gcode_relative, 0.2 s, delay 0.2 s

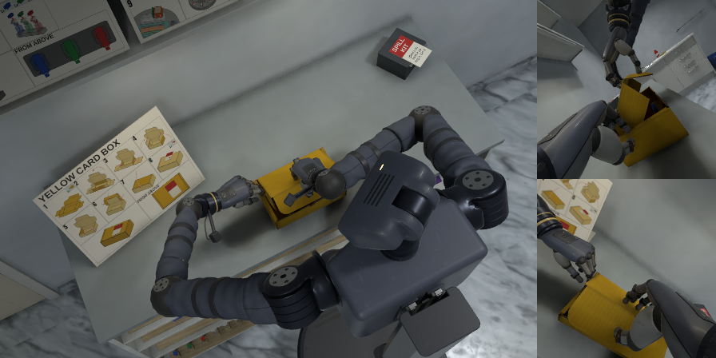R 406 34 1008, 1 5 -100, 100 0 1, 51, tips 15 19 124, 21 78 125, 4 92 126, -12 81 122, -27 82 109. L 471 154 922, 0 -55 -84, -4 83 -55, 1, tips 16 -37 122, 16 -62 125, 6 -44 69, -10 -41 61, -21 -40 55. Base. Camera -202 301 2530, 40 -11 -91, -45 -89 -9

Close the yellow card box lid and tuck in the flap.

T1 G91 G1 X0.1 Y-0.1 Z-4.5 A0.2 B-3.4 C0.1 S30.7
T1 M100 (thumb) 0.8 1.4 0.0
T1 M100 (middle) 0.1 -2.6 0.0
T1 M100 (ring) 0.0 -0.4 -1.0
T1 M100 (little) 0.1 -1.4 -0.1
T2 G91 G1 X0.0 Y0.0 Z0.0 A0.0 B0.0 C0.0 S0.0
